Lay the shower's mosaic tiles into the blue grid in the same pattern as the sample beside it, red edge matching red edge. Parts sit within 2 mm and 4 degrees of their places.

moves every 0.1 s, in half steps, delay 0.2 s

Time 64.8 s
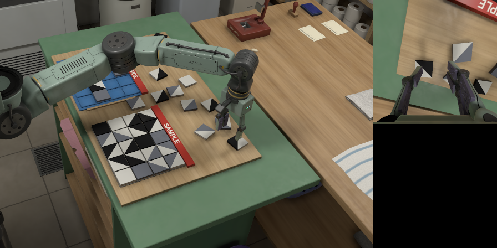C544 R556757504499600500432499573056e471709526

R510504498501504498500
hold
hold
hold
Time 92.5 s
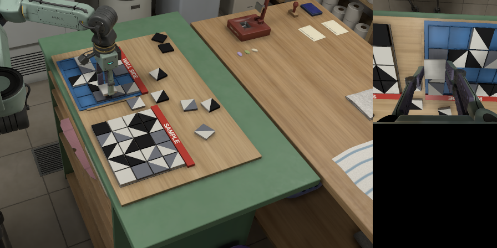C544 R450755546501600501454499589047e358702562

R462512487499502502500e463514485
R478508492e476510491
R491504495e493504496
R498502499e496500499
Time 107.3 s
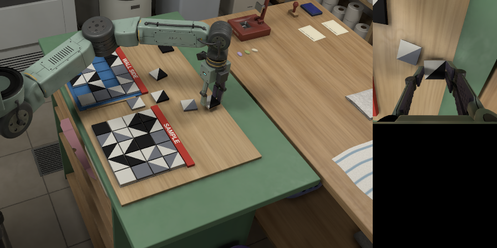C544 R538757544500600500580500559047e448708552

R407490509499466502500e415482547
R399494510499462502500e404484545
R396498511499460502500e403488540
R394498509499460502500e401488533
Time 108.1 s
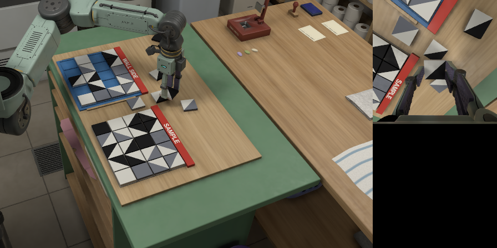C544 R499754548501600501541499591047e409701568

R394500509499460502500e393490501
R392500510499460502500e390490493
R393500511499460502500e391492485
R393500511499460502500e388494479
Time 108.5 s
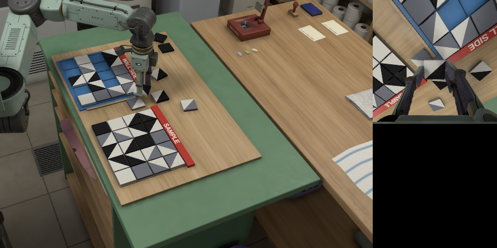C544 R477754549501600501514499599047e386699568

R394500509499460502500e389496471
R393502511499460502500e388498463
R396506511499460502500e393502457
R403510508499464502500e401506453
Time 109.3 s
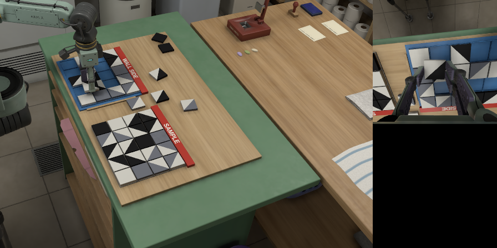C544 R436756553500600500461500592047e344700553

hold
hold
hold
hold
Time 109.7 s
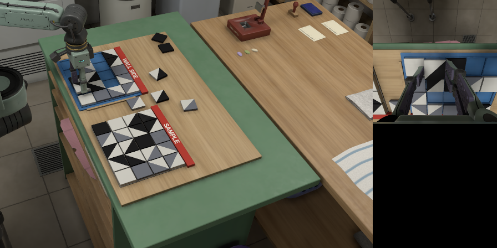C544 R432758553500600500457500590047e342700552

hold
R499506502500498500500
R499512502
R500512500
R500508500
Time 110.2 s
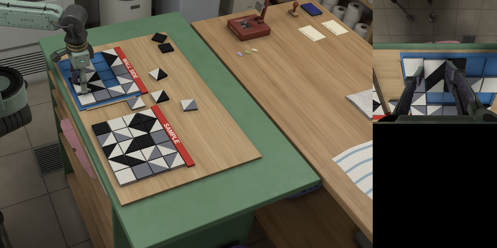C544 R432759554500600500456500590047e341701552

R498506499
R498504499500500500510
R500502500500500500509
hold
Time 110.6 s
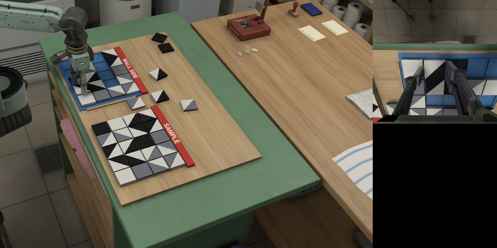C544 R432761553500600500456500590047e341702552

hold
hold
hold
R500496500
R500488500
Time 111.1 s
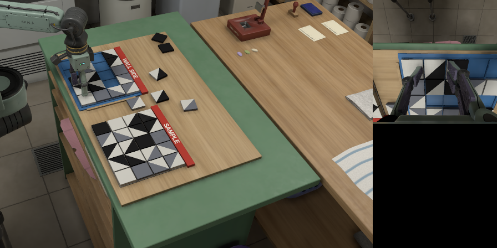C544 R432761553500600500456500590056e341702552

R503478500
R514476499
R533478498
R557482500e557476528
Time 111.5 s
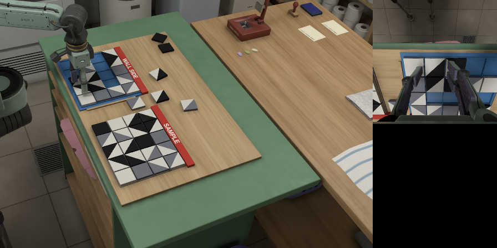C544 R433757553500600500456500590056e343700552

R578488499e579472536
R596494496e599496550
R605496495e611518554
R609500496
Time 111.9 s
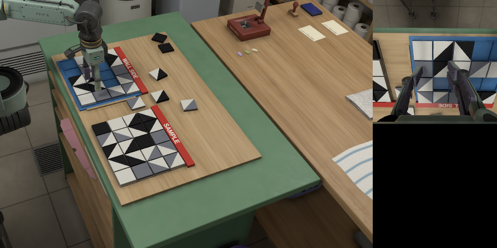C544 R448754553500600500456500590056e358697560

R609500499
R608502498
R608506498e608494510
R605512498e603498504
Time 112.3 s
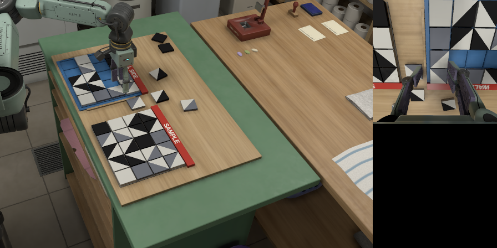C544 R471754552499600499456500590056e383698568

R598516497e595504500
R579518498
R562516499
R541512500
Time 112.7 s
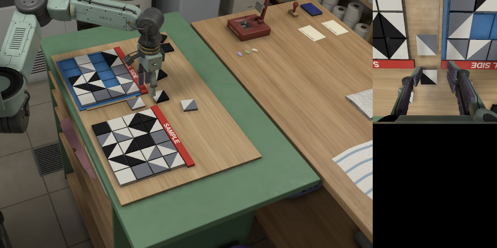C544 R492757551499600499456500590056e403699568

R522508502
R509504502
hold
hold
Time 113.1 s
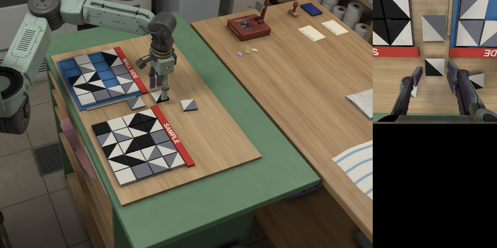C544 R498759552500600500456500590056e409701568

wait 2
R500510500500498500500
R498520499
R498522499
R500514500
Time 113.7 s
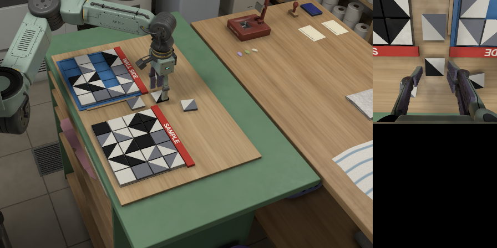C544 R498760552500600500455500589056e409702568

R500506500
hold
R500500500500500500488
hold
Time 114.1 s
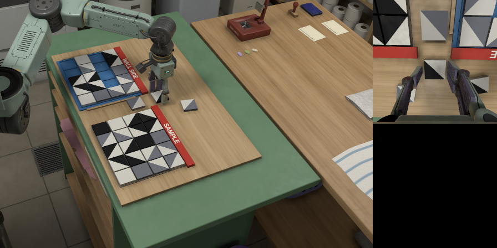C544 R498763551500600500455500589056e409703568

R500500500
hold
R500500500500500500494
hold
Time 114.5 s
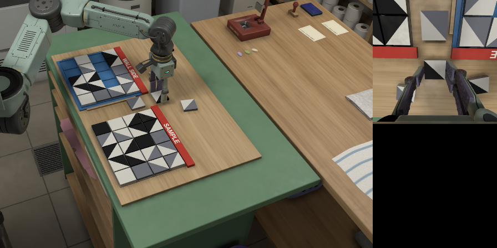C544 R498763551500600500455500589048e409703568

R500498500
R500486500e498486496
R497474503
R487466510
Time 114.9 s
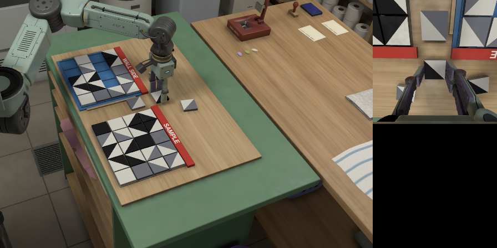C544 R498763551500600500455500589047e409702568

R474468520
R457474534
R440482549e437496505
R425490560e423494502
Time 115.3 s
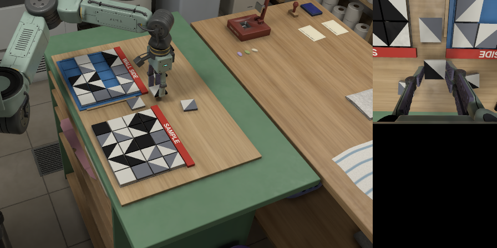C544 R494756554500600500455500589047e403699568

R420494564
R417496567
R417498567
R417500567502502501500e425506491
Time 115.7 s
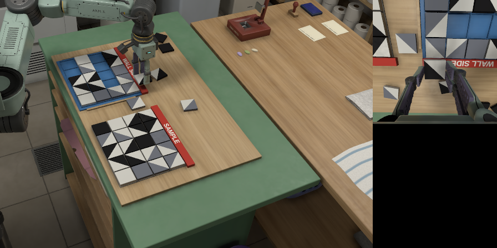C544 R478754567500600500455500589047e385700569

R417502567e430504487
R416500568e432508486
R416500568e435514485
R423506563e445512486
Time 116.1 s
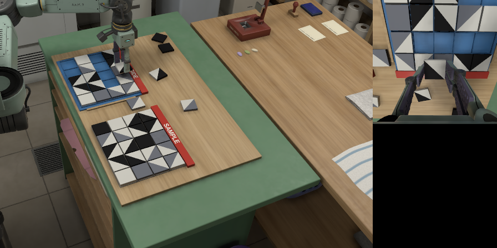C544 R460754581500600500456500590047e370702566

R425512560e450512485
R438516550e463512488
R450516539e472510490
R469512526
